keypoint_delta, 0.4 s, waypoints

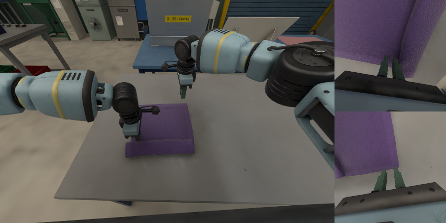R 74 373 448, 1 100 0, -6 0 100, 20. L -122 440 260, 0 100 0, 5 0 -100, 12. Base. Head -3 48. Camera 472, 0 74 67, 100 0 0

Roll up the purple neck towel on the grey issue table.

R500509500501501484499501516 L500487521501500477499500525 B500500500
